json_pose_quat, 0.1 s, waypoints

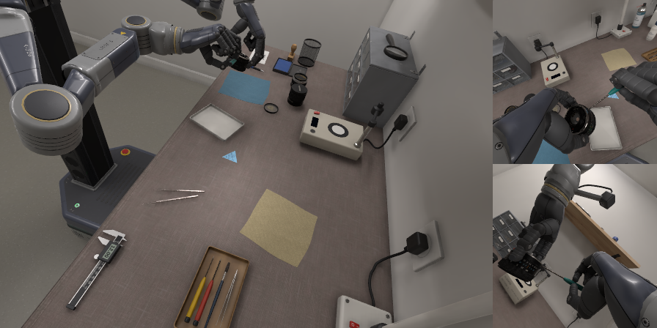R 518 9 253, 82 11 -57, 50 37 79, 0, tips 18 35 107, 19 54 109, 7 45 64, -10 43 57, -22 42 52. L 497 110 212, -23 -35 -91, -97 1 24, 54, tips 17 -12 124, 24 -82 126, 6 -80 125, -10 -43 56, -22 -41 51. Camera 685 -605 596, -8 65 -75, 94 30 16
{"right": {"position": [0.518, 0.009, 0.253], "rotation": [0.356, 0.478, 0.746, 0.299], "gripper": 0.000, "thumb": [0.018, 0.035, 0.107], "index": [0.019, 0.054, 0.109], "middle": [0.007, 0.045, 0.064], "ring": [-0.010, 0.043, 0.057], "little": [-0.022, 0.042, 0.052]}, "left": {"position": [0.497, 0.110, 0.212], "rotation": [0.210, 0.702, -0.680, 0.039], "gripper": 0.054, "thumb": [0.017, -0.012, 0.124], "index": [0.024, -0.082, 0.126], "middle": [0.006, -0.080, 0.125], "ring": [-0.010, -0.043, 0.056], "little": [-0.022, -0.041, 0.051]}}

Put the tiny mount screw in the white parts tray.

{"right": {"position": [0.519, 0.003, 0.254], "rotation": [0.345, 0.486, 0.750, 0.287], "thumb": [0.018, 0.040, 0.105], "index": [0.020, 0.050, 0.106]}, "left": {"position": [0.497, 0.111, 0.212], "rotation": [0.205, 0.703, -0.680, 0.036], "gripper": 0.039, "thumb": [0.019, -0.054, 0.111], "index": [0.022, -0.059, 0.122], "middle": [0.006, -0.059, 0.119], "ring": [-0.010, -0.043, 0.055], "little": [-0.021, -0.041, 0.051]}}
